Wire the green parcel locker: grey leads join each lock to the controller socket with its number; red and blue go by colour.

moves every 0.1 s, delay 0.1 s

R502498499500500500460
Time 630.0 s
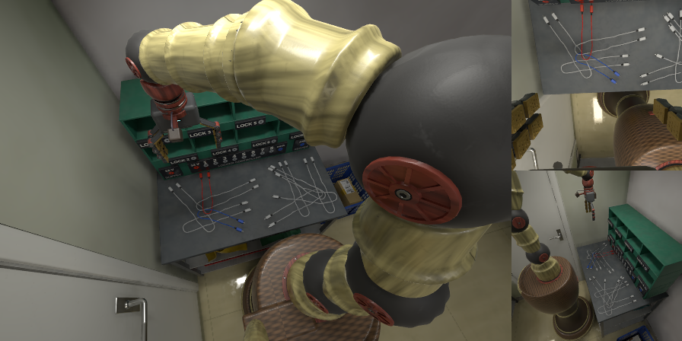C560 R460630339500600501597500525132e534529270

R499503500500499500460
R495510501501498500460
R488524504501495501500
R481538508502492501460
R476550510502490501460
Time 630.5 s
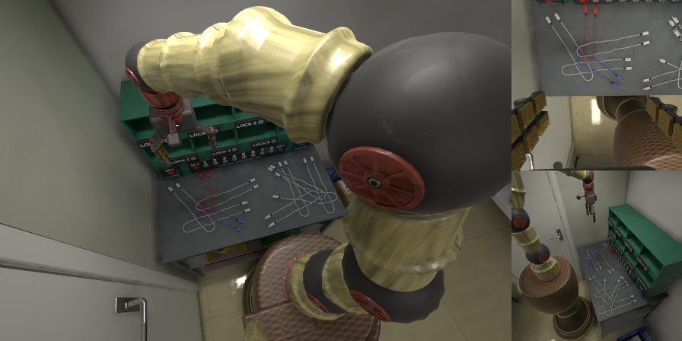C560 R456637341499600501596500530116e530530273

R473555511503489501460
R472556511503489502460
R472555511503489503460
R472556510503489503460
R472556511503488503460
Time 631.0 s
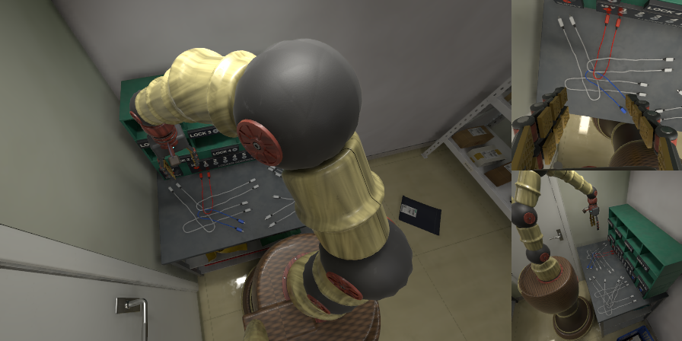C560 R442665347497600505588500547070e514538285

R473555511503489502461
R473551511503489503500
R478542508503491503500
R486528505502494502500
R494513502501497502500
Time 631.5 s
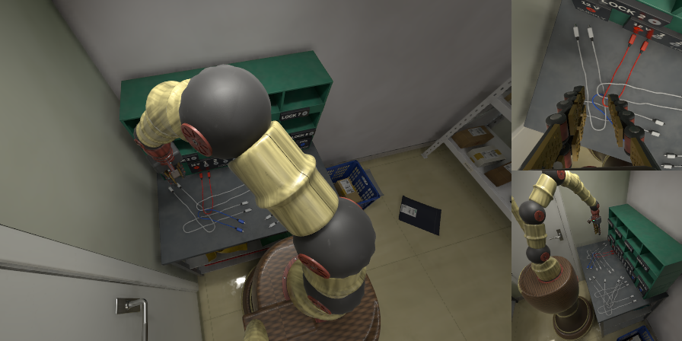C560 R429691352494600508578500562026e497552297

R499503500
hold
hold
hold
hold
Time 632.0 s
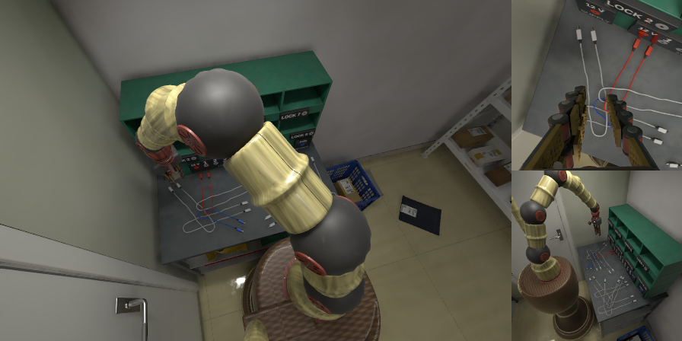C560 R427694352493599508577501563026e494554299

hold
R502497499
hold
R502497499
hold
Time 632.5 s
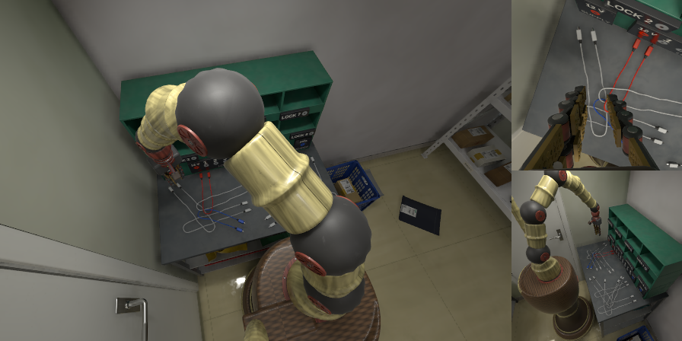C560 R428694352493599508577501563026e494554299

hold
R498505503501499500500
R493515509501498501500
R486530517502496501500
R479542525502495502500
R476551529503495502500
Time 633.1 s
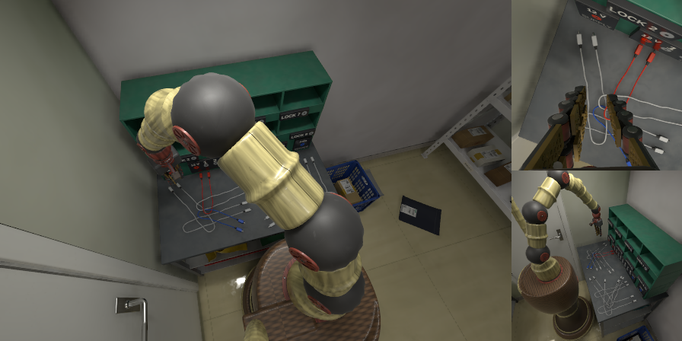C560 R424700357492599509576500566026e490559303

R475553530503494503500
R477552528503494503500
R481549524503494504500
R489539514503496503500
R496526505503497502500
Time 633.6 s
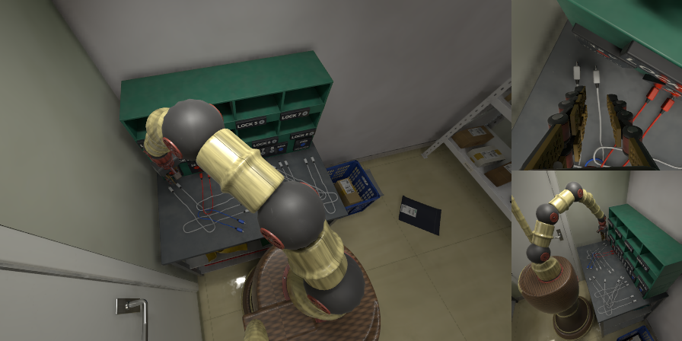C560 R412727371488599512569500573026e477583315

R500510500
R502502499
R501498500500500501500
hold
hold
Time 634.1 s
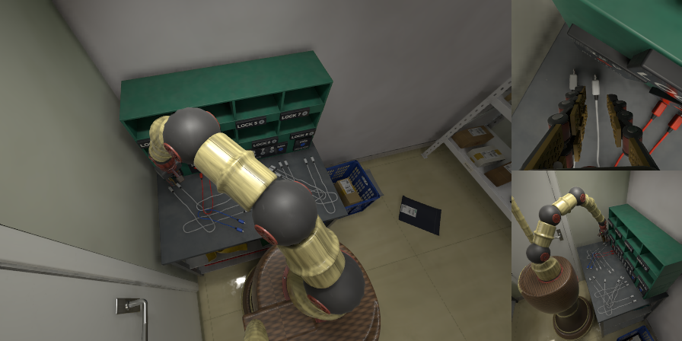C560 R411734372486598514567499575026e475588318

R501505499
R501514499
R502523498
R501527499500501501500
R501524499
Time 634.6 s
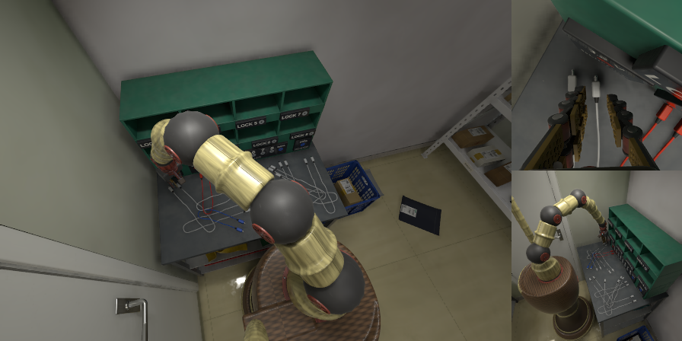C560 R410740372486598513567500575026e473593319

R501518499
R501513499
R502511499500500500474
R501506499
hold
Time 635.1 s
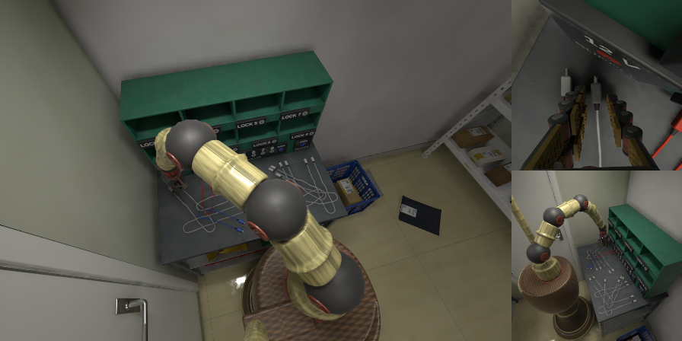C560 R410751372485598513567500574026e471600321

hold
hold
hold
hold
hold
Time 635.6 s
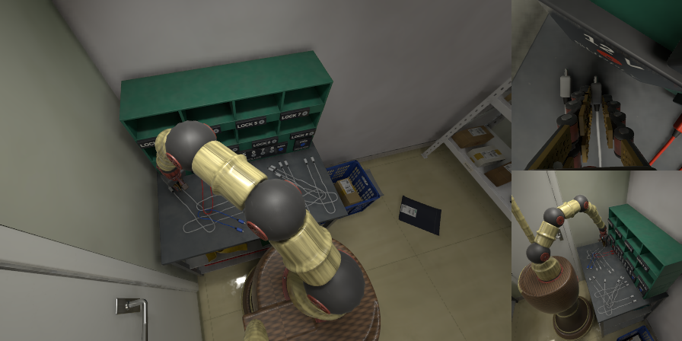C560 R410752372485598513567500574013e471601321

hold
hold
R501497499
R502491499
R502483498
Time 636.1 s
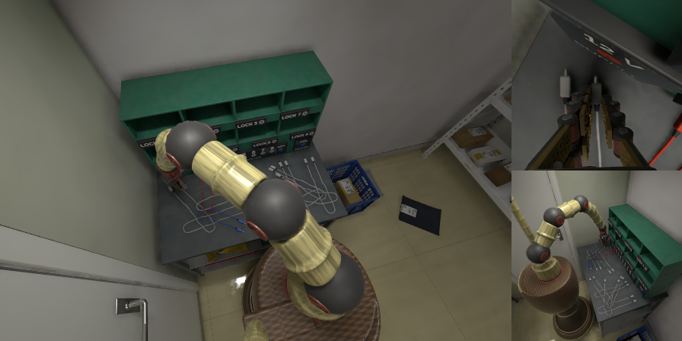C560 R410751372485598513567500574012e471600321

R504472496501504501500
R507466495501509500500
R518471498500512500500
R531482502500513500500
R547492506500514500500
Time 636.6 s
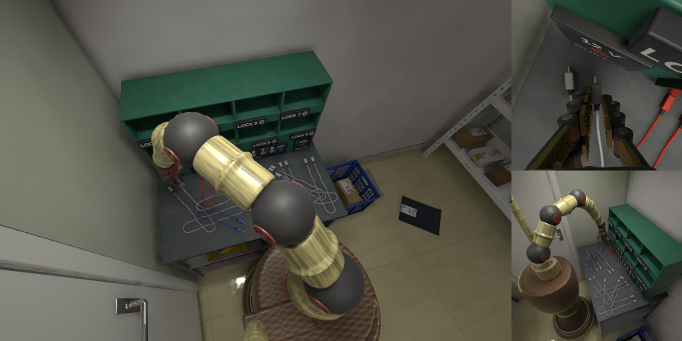C560 R415739371486598516576500565012e477588318

R555493510501516500500
R561494510501517500500
R561494510501517500500
R559495509501517500500
R555495509501516500500
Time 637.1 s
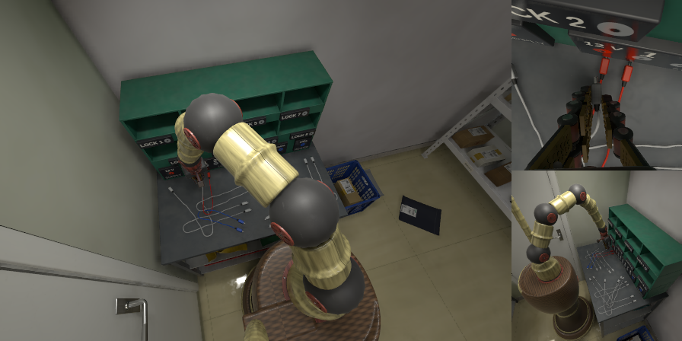C560 R440737375489597520590501544012e487581320

R543496512501513499500
R527496516501509499500
R512497518500505499500
R502498516
R499498509
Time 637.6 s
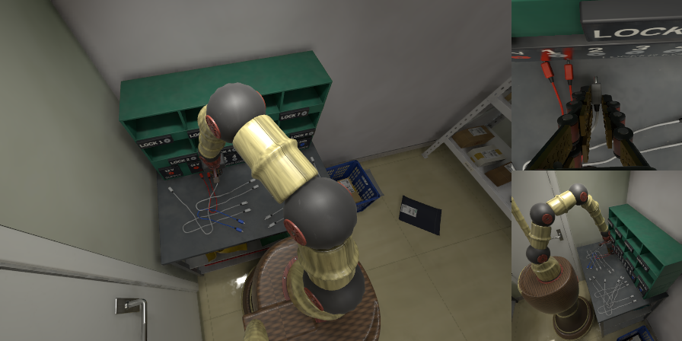C560 R458736382494597522597501525012e496579323

hold
hold
hold
hold
R501499500
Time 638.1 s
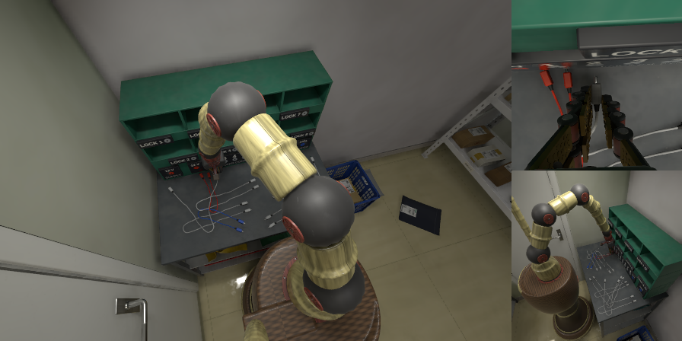C560 R458735385494597522597500525012e496579324

hold
R501499500
hold
hold
hold
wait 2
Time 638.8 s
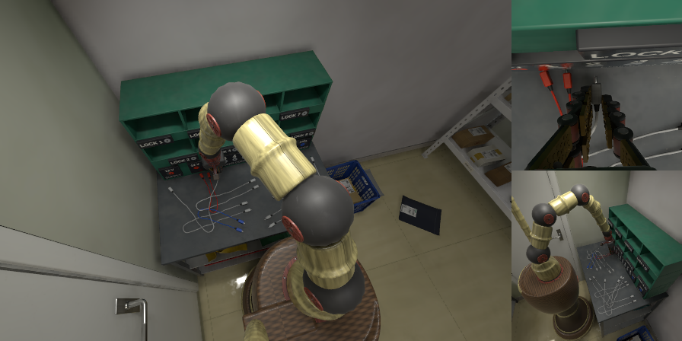C560 R458736385494597522597500525012e496580324

R501498501
R500497503
R499497504
R499497505
R500497505
R500497505
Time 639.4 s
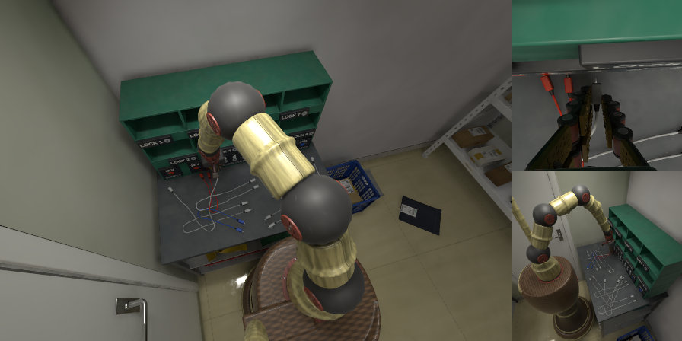C560 R457735387494597522597500525012e496580325

R500498504
R500498504
R499497506
R499496508
R498496509
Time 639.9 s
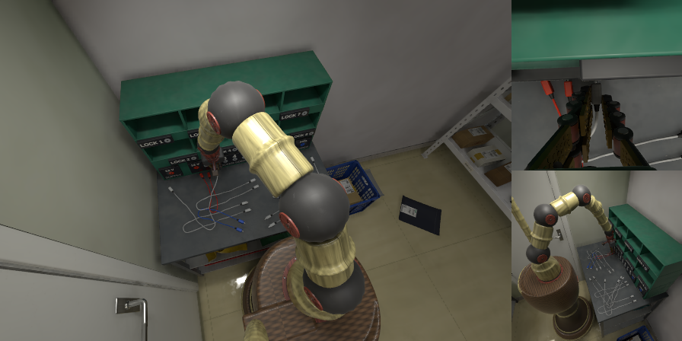C560 R457735389494598521597500525012e496581327

R498495509502500501500
R498495509
R498494510
R497494512
R497494515
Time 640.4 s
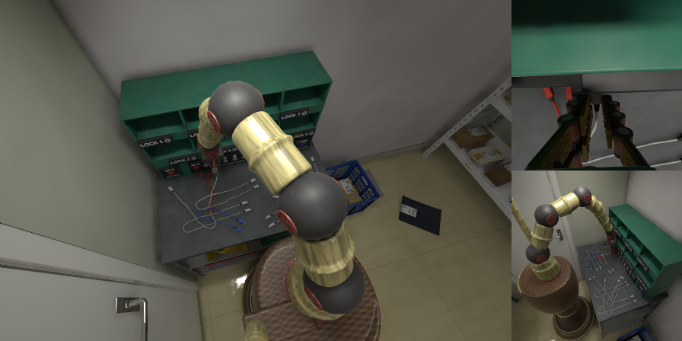C560 R457735391495598520597500525012e496582330

R496494517
R501499500500500500500
hold
hold
hold
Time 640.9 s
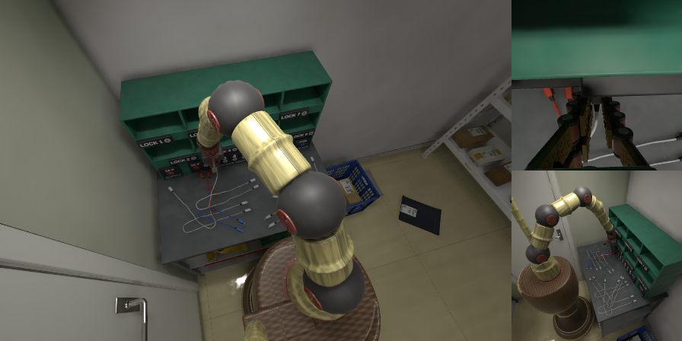C560 R457735391495598518597500526012e496582329

hold
hold
R502499500
R502499499
R502499498
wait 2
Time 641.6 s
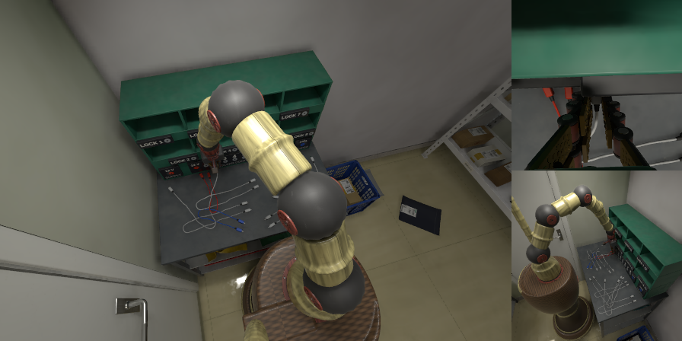C560 R457735390495598519597500526012e496581328

R502499498500500500513
hold
hold
hold
hold
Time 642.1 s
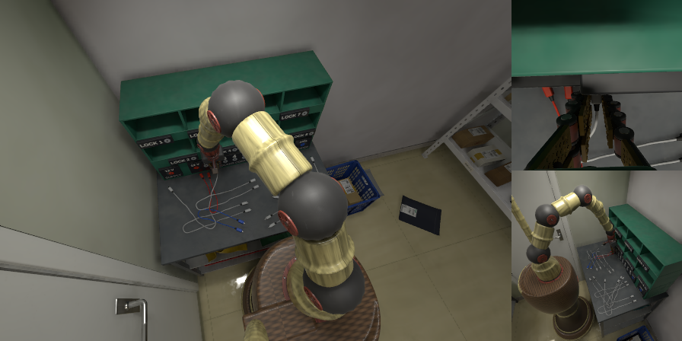C560 R457736390495598519597500526019e496581328

hold
R501495497
R502489493
R500483488
R495480484501498500500
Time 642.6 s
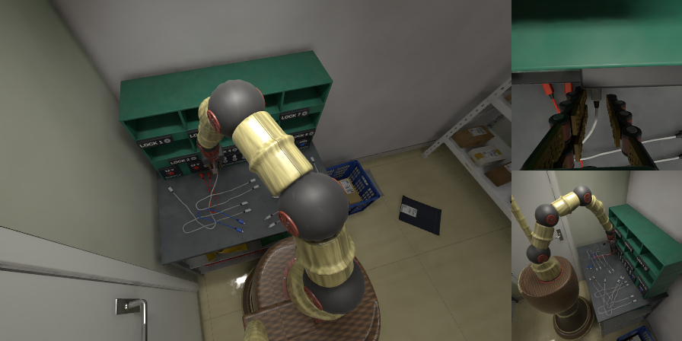C560 R457734388495598519597500526025e496580326

R481483485502494501500
R464490489503490501500
R457500492504489501500
R461507495503490501500
R474511496502493502500
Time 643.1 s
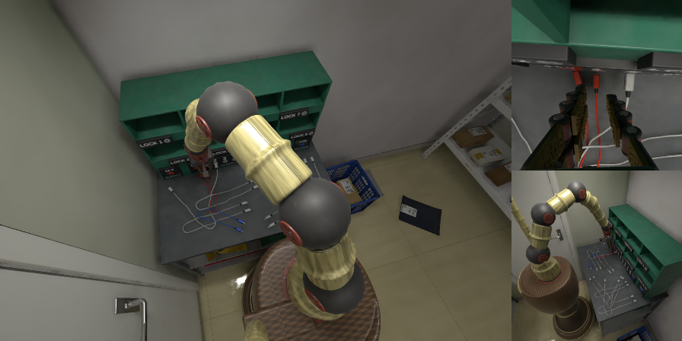C560 R444729383491597523593500537025e491577320

R489514498
R499512498501499501500
hold
hold
hold
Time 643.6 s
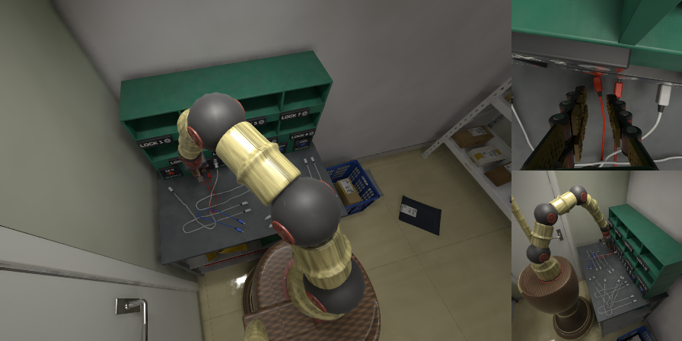C560 R437735382489596524590500543025e487582320

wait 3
R501498499
hold
hold
R502505500
R502513501500499500500
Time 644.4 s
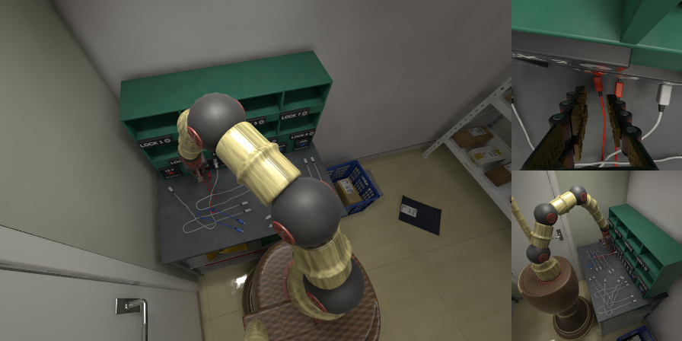C560 R437735382488596524590500543025e487583321

R503523502
R502526504500498501500
R501524503
R500518503
R500513502
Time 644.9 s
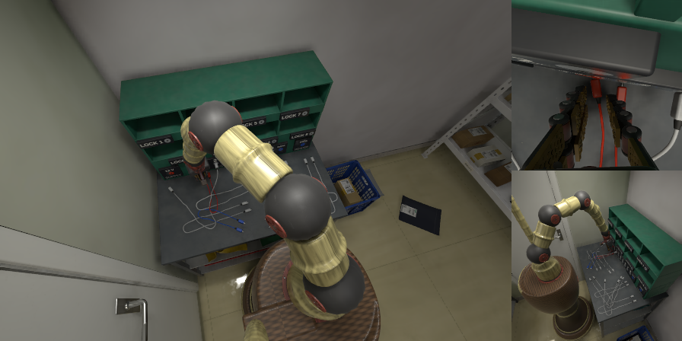C560 R437747383488596523589501545025e485591324

R500510502
R501506501
hold
R501498500500500500475
hold
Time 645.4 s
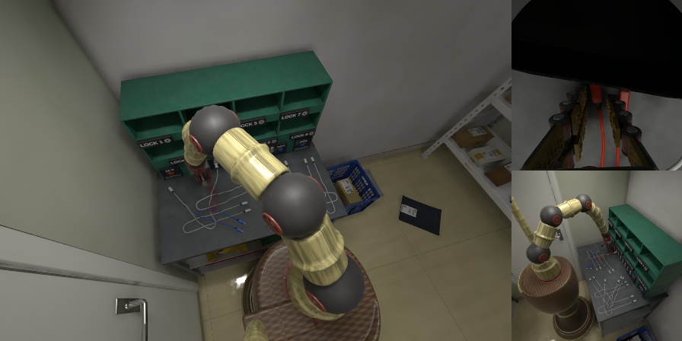C560 R437751385487596523589501545025e484596326

hold
hold
hold
hold
hold
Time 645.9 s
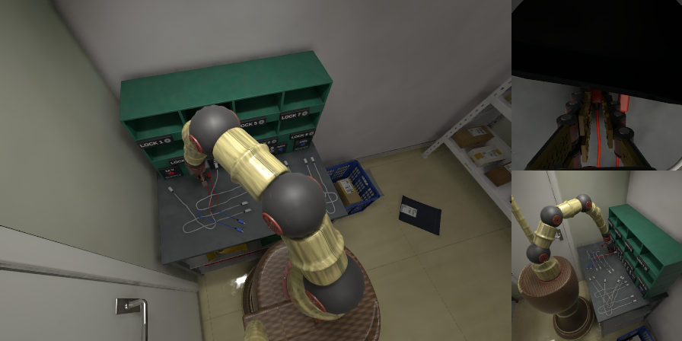C560 R437751385488596523589501545013e484596326

hold
hold
hold
R502498498
R503495493
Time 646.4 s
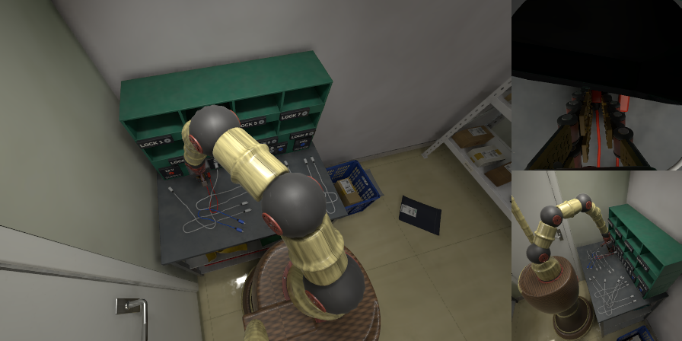C560 R437751385488596523589501545012e484596326

R504490487
R505478483500502500500
R504470480500504500500
R495468482500505500500
R485475482500506499500
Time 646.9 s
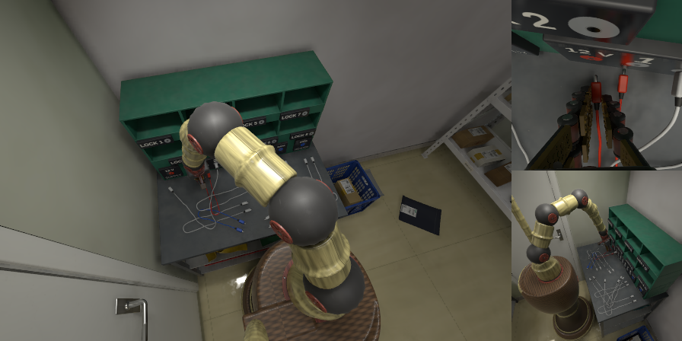C560 R438742377488596524591501542012e486588321

R467483482499507499500
R453489480499507500500
R447492479500507500500
R450492480500507501500
R459492488500506501500
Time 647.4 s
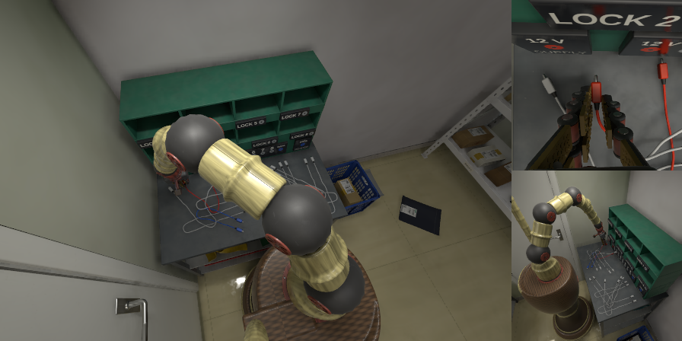C560 R416736367493597525596500529012e476588310

R470493499500504501500
R484496509500502501500
R492497513
R498498509
hold
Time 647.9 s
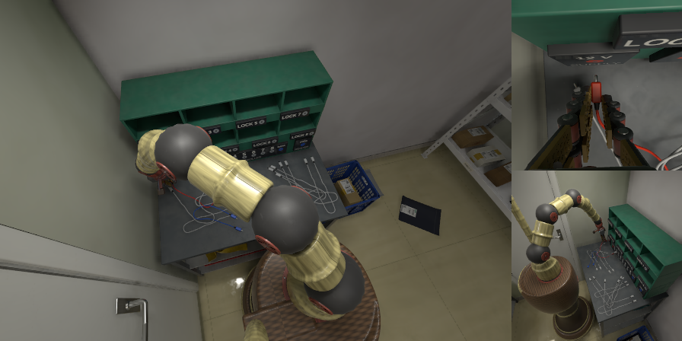C560 R406734370493597525597501525012e472592310

hold
hold
hold
hold
R501498502
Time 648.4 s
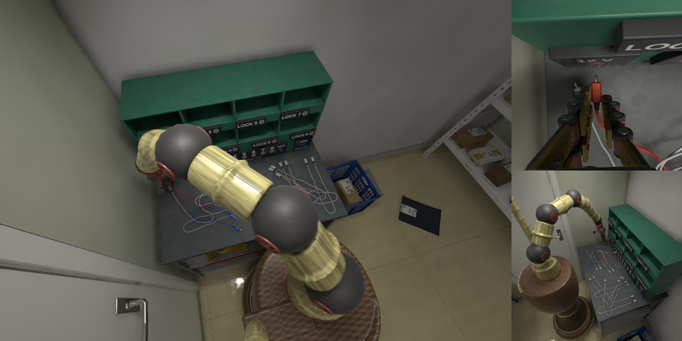C560 R406734370493597525597501525012e472592311

R500498504
R500498505
R500499505
R500498505501500500500
R500498505
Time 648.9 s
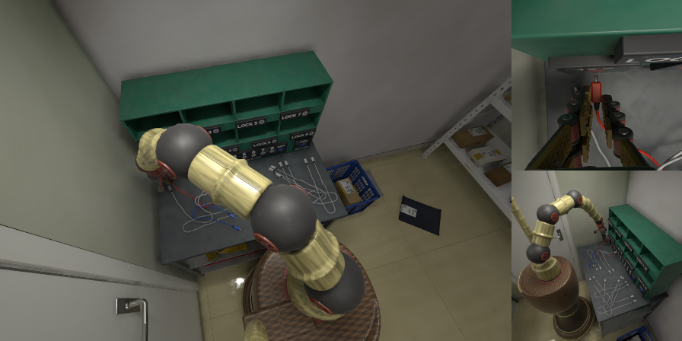C560 R405735373493596525597501525012e471593312

R499497505
R500498505
R499497505
R499496506
R499496507
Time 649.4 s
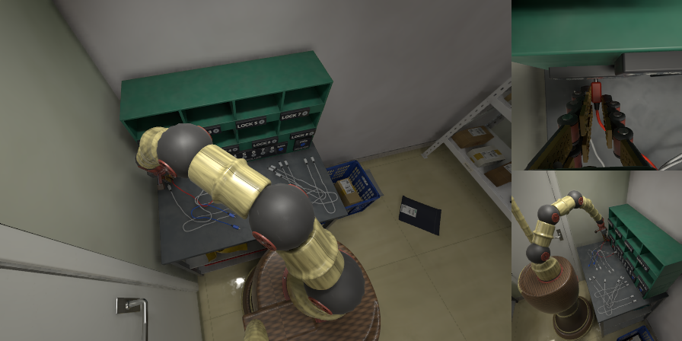C560 R405735376493597525597500525012e471595314

R498496508
R499495508
R498495510
R497495512
R496495514
